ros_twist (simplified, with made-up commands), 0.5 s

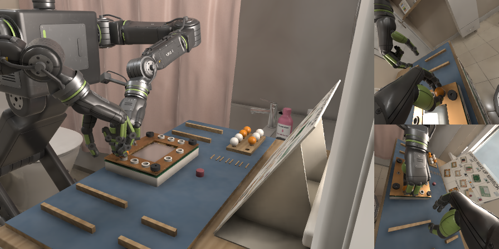R 451 -211 139, -1 0 -100, 58 82 -1, 37, tips 15 21 124, 24 73 125, 6 73 125, -10 40 66, -21 39 59. L 387 -90 75, 2 -1 -100, -27 96 -2, 16, tips 15 -31 123, 24 -62 125, 5 -61 124, -10 -43 56, -22 -42 50. Base. Camera 894 -661 423, -46 82 -34, 87 50 3

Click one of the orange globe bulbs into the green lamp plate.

right_twist: {linear: {x: 0.003, y: -0.002, z: -0.002}, angular: {x: 0.00, y: 0.00, z: 0.00}}
right_gripper: {position: 0.037}
right_thumb: {thumb_x: 0.000, thumb_y: 0.000, thumb_z: 0.000}
right_index: {index_x: 0.000, index_y: 0.000, index_z: 0.000}
right_middle: {middle_x: 0.000, middle_y: 0.000, middle_z: 0.000}
right_ring: {ring_x: 0.000, ring_y: 0.000, ring_z: 0.000}
right_little: {little_x: 0.000, little_y: 0.000, little_z: 0.000}
left_twist: {linear: {x: 0.002, y: -0.002, z: 0.045}, angular: {x: 0.00, y: 0.00, z: 0.00}}
left_gripper: {position: 0.001}
left_thumb: {thumb_x: -0.001, thumb_y: 0.003, thumb_z: 0.002}
left_index: {index_x: 0.000, index_y: 0.000, index_z: 0.000}
left_middle: {middle_x: 0.002, middle_y: -0.002, middle_z: 0.002}
left_ring: {ring_x: 0.000, ring_y: 0.000, ring_z: 0.000}
left_little: {little_x: 0.000, little_y: 0.000, little_z: 0.000}
cmd_vel: {linear: {x: 0.000, y: 0.000}, angular: {z: -0.002}}
